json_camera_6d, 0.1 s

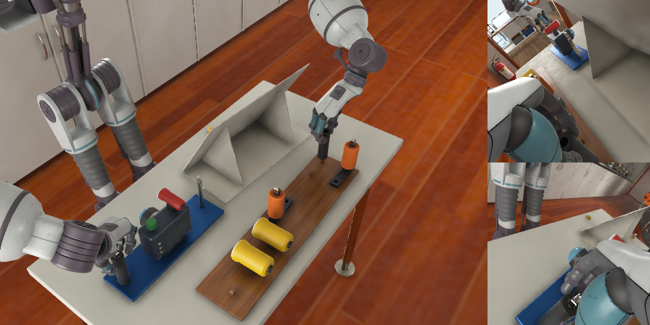R -300 227 1152, -1 69 72, 30 -69 67, 42, tips 21 27 153, 33 89 155, 9 90 154. L 243 -89 1433, 1 71 70, 73 -48 48, 20, tips 22 -38 153, 35 -78 155, 9 -79 154. Base. Camera 1080, 0 -71 -70
{"right": {"position": [-0.300, 0.227, 1.152], "rotation": [-0.955, -0.218, 0.201, 0.297, -0.685, 0.665], "gripper": 0.042, "thumb": [0.021, 0.027, 0.153], "index": [0.033, 0.089, 0.155], "middle": [0.009, 0.090, 0.154]}, "left": {"position": [0.243, -0.089, 1.433], "rotation": [-0.681, -0.508, 0.526, 0.732, -0.482, 0.481], "gripper": 0.020, "thumb": [0.022, -0.038, 0.153], "index": [0.035, -0.078, 0.155], "middle": [0.009, -0.079, 0.154]}, "base": [0.000, 0.000, 0.000]}

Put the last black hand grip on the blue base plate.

{"right": {"position": [-0.301, 0.217, 1.142], "rotation": [-0.955, -0.218, 0.201, 0.297, -0.685, 0.665], "gripper": 0.042, "thumb": [0.021, 0.027, 0.153], "index": [0.033, 0.089, 0.155], "middle": [0.009, 0.089, 0.154]}, "left": {"position": [0.215, -0.088, 1.395], "rotation": [-0.681, -0.510, 0.526, 0.733, -0.481, 0.482], "gripper": 0.005, "thumb": [0.023, -0.061, 0.146], "index": [0.031, -0.064, 0.151], "middle": [0.008, -0.067, 0.150]}, "base": [0.000, 0.000, 0.000]}
